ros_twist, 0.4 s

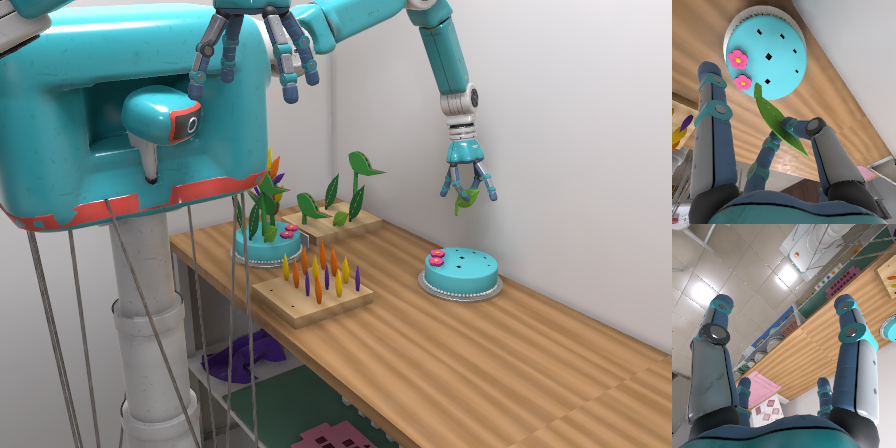R 418 21 604, 0 0 -100, 0 100 0, 126, tips 0 -73 123, 72 0 123, 0 72 123, -72 0 123. L 67 730 227, 24 -2 -97, 1 100 -1, 0, tips 0 6 122, 83 0 119, 0 -5 123, -75 0 122. Base. Camera 1095 -338 738, -77 53 -37, 57 82 -1

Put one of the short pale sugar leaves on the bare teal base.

right_twist: {linear: {x: 0.000, y: 0.000, z: 0.000}, angular: {x: 0.00, y: 0.00, z: 0.00}}
right_gripper: {position: 0.126}
right_thumb: {thumb_x: 0.000, thumb_y: 0.000, thumb_z: 0.000}
right_index: {index_x: 0.000, index_y: 0.000, index_z: 0.000}
right_middle: {middle_x: 0.000, middle_y: 0.000, middle_z: 0.000}
right_ring: {ring_x: 0.000, ring_y: 0.000, ring_z: 0.000}
left_twist: {linear: {x: 0.152, y: 0.088, z: 0.059}, angular: {x: -0.02, y: -0.02, z: 0.02}}
left_gripper: {position: 0.000}
left_thumb: {thumb_x: 0.000, thumb_y: 0.000, thumb_z: 0.000}
left_index: {index_x: 0.000, index_y: 0.000, index_z: 0.000}
left_middle: {middle_x: 0.000, middle_y: 0.000, middle_z: 0.000}
left_ring: {ring_x: 0.000, ring_y: 0.000, ring_z: 0.000}
cmd_vel: {linear: {x: 0.000, y: 0.000}, angular: {z: 0.000}}
